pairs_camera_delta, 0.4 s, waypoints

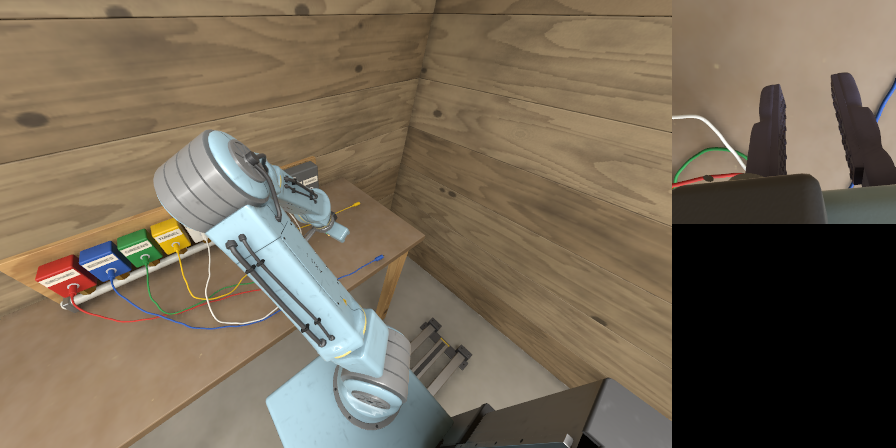R -14 32 758, 26 40 88, 80 42 -43, 27. Base. Camera 665, 0 -72 -69

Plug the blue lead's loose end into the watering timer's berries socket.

position x=+107 y=+52 z=-6 rotation rx=-0.1 ry=+16.7 rz=+15.4 | base forward=+0 left=+0 turn_left=+0.0
